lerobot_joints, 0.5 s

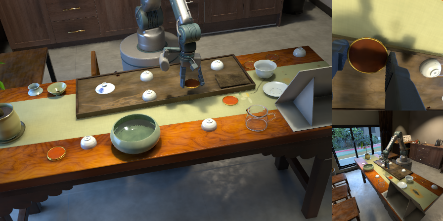R joints 8 26 107 -8 50 -160, 525 -98 67, -6 -10 -99, -39 -92 11, 71. Torso joints 47. Base. Camera 1690 -800 977, -70 36 -61, 50 86 -6
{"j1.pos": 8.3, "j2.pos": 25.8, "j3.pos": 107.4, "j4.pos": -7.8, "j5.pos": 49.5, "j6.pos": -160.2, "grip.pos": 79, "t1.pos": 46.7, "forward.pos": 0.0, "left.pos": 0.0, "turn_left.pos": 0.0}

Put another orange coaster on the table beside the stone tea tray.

{"j1.pos": 14.5, "j2.pos": 35.8, "j3.pos": 101.1, "j4.pos": -8.7, "j5.pos": 45.7, "j6.pos": -158.4, "grip.pos": 72, "t1.pos": 46.6, "forward.pos": 0.0, "left.pos": 0.0, "turn_left.pos": 0.0}
